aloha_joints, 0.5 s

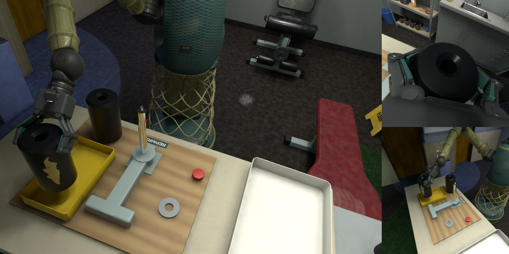R joints 139 27 23 91 66 25 89, 1006 -314 231, 83 -8 -55, -10 -100 -1, 101. Torso joints 538. Camera 1414 43 778, -71 2 -71, -7 99 9
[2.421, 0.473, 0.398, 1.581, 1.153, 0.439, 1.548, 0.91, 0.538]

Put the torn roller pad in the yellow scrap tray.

[2.390, 0.487, 0.413, 1.588, 1.088, 0.451, 1.595, 0.81, 0.538]
